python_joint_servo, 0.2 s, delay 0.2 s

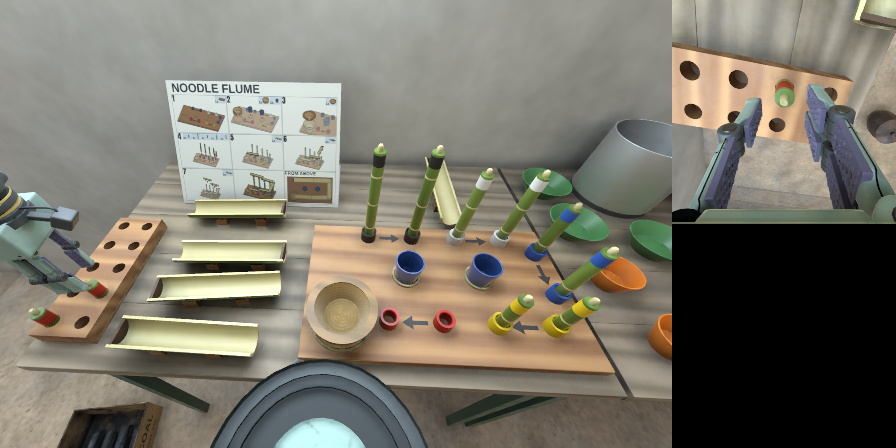R joints -100 104 81 94 75 97 94, 551 406 108, 0 0 -100, -100 0 0, 41. Torso joints 591. Base. Head -8 48. Camera 234 -11 518, 66 -9 -74, -14 -99 0
arm.servo_j([-1.750, 1.809, 1.419, 1.649, 1.316, 1.700, 1.637])
arm.gripper.move(0.041)
torso.move(0.591)
base.move(0.000, 0.000, 0.000)
head.move(-0.140, 0.839)

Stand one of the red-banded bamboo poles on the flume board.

arm.servo_j([-1.757, 1.760, 1.470, 1.684, 1.368, 1.649, 1.626])
